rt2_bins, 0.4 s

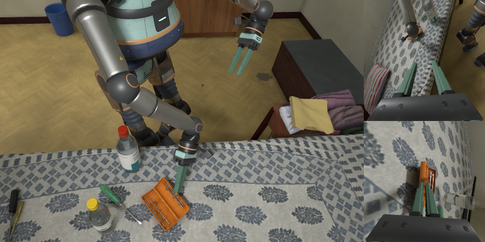R 493 -315 64, 29 -67 -68, -14 -73 66, 4. L 420 88 304, 8 -69 -72, -84 34 -42, 40. Camera 730 -609 896, -39 50 -77, 76 64 3

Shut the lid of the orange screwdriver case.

0 125 112 137 194 114 126 232 128 128 128 128 128 128 127
